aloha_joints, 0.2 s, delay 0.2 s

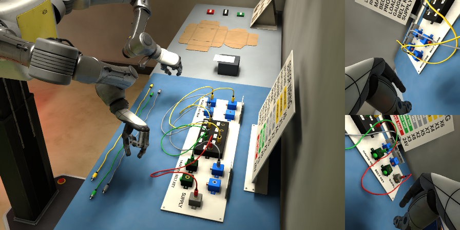R joints 91 50 -107 115 -136 86 -94, 564 -250 136, 1 -53 -85, 100 -2 2, 11, tips 15 32 134, 17 70 135, 7 47 80, -11 43 71. L joints 63 66 -96 131 20 -95 84, 556 323 137, 2 54 -84, -100 -3 -4, 11, tips 15 -31 135, 17 -70 136, 7 -46 80, -11 -43 71. Torso joints 820. Base. Camera 908 -1107 926, -20 80 -57, 97 24 1
[1.102, 1.146, -1.668, 2.287, 0.347, -1.665, 1.458, 0.10, 0.015, -0.031, 0.135, 0.017, -0.070, 0.136, 0.007, -0.046, 0.080, -0.011, -0.043, 0.071, 1.594, 0.878, -1.870, 2.012, -2.368, 1.508, -1.634, 0.10, 0.015, 0.032, 0.134, 0.017, 0.070, 0.135, 0.007, 0.047, 0.080, -0.011, 0.043, 0.071, 0.820, 0.000, 0.000, 0.000]

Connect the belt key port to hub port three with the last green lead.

[1.030, 1.041, -1.805, 2.348, 0.230, -1.885, 1.494, 0.10, 0.015, -0.031, 0.134, 0.017, -0.070, 0.135, 0.006, -0.047, 0.080, -0.011, -0.043, 0.071, 1.511, 0.852, -1.998, 2.155, -2.486, 1.681, -1.529, 0.10, 0.015, 0.032, 0.134, 0.016, 0.070, 0.135, 0.007, 0.047, 0.080, -0.011, 0.043, 0.071, 0.820, 0.000, 0.000, 0.000]
